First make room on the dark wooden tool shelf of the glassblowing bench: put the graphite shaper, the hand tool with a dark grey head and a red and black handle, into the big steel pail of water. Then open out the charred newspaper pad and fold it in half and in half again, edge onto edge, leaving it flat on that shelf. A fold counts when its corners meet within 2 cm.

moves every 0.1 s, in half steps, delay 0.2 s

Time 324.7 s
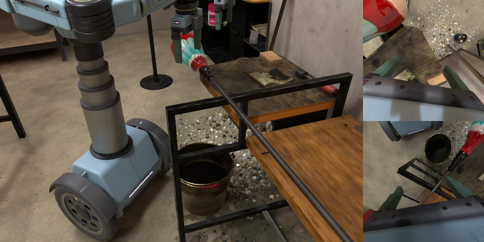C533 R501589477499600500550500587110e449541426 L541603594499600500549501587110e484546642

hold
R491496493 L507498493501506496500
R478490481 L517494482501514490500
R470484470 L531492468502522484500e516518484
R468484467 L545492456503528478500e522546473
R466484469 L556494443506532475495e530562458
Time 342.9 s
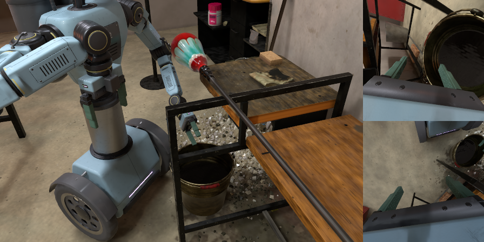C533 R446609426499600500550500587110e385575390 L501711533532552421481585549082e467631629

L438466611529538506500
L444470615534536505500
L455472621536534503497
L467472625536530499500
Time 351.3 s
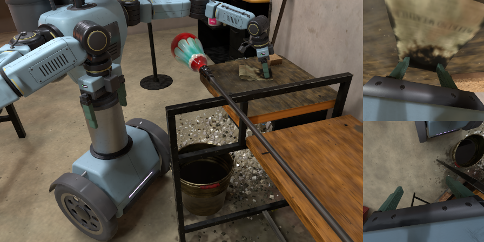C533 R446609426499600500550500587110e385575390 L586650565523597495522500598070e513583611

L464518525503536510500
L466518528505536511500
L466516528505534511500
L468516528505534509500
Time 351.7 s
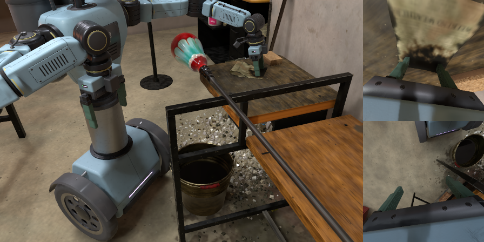C533 R446609426499600500550500587110e385575390 L579650569516598492547500588070e510583616

L470516530505536509500
L470514530507536509500
L470514530507534509500
L472514530507536507500
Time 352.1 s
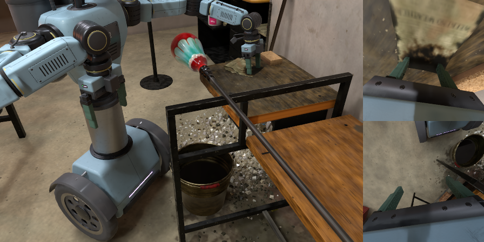C533 R446609426499600500550500587110e385575390 L573650574509599492569500573070e507583621

L474514531507536507500
L473512533509536507500
L475512533509536505500
L476510531507534505500
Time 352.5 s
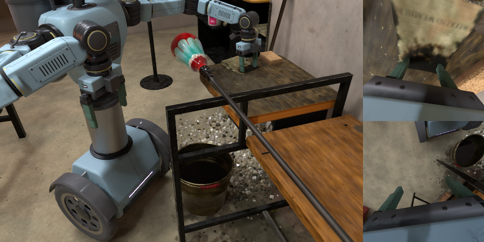C533 R446609426499600500550500587110e385575390 L569650579504600494584500555070e506582623

L477510531507532505500
L477510531508526503500
L477508531506516503500
L482508528
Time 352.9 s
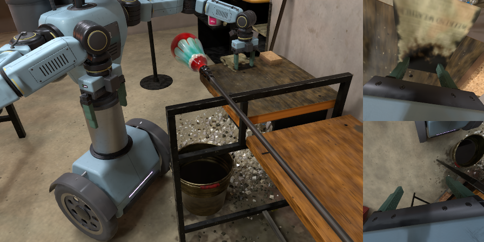C533 R446609426499600500550500587110e385575390 L564650585501600499595500531070e502582627

L490508515
hold
hold
L494508513
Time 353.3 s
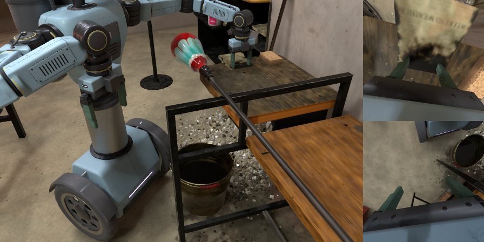C533 R446609426499600500550500587110e385575390 L562650589500600500596500528070e500581629

L488508531
L483508546
L482508554
L482508554
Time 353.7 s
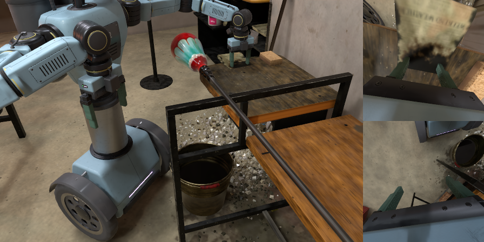C533 R446609426499600500550500587110e385575390 L561650593500600500596500528070e499581631

L485508548
L489506535
L494508517
L499508494
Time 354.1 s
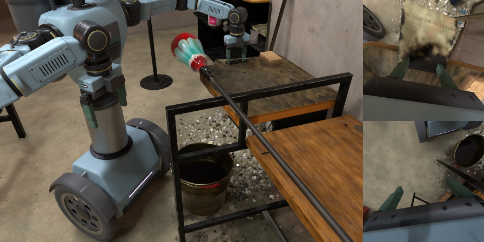C533 R446609426499600500550500587110e385575390 L558650603500600500596500528070e493580637

L506508473
L513506449
L518506432
L521506424
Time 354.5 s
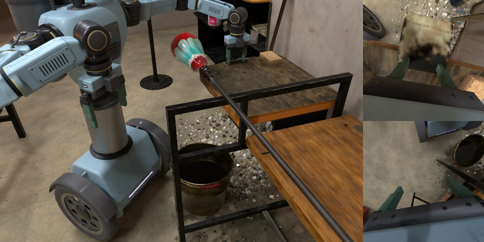C533 R446609426499600500550500587110e385575390 L559650600500600500596500529070e494580636

L521506422
L521506422
L521506422
L521506422
